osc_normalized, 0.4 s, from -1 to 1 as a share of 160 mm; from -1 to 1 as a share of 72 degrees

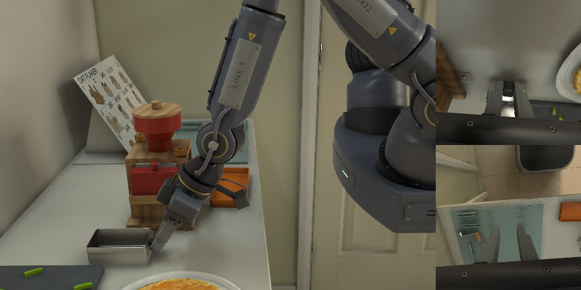R 338 -343 1139, 0 0 -100, 0 100 0, 25. L 540 223 871, 53 0 -85, -1 100 0, 15. Base. Camera 387 909 1304, 6 -94 -34, -100 -5 -4

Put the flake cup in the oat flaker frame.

[0.000, 0.000, 0.000, 0.000, 0.000, 0.000, 0.55, -0.008, 0.000, 0.074, 0.000, 0.000, 0.000, 0.84, 0.000, 0.000, 0.000]
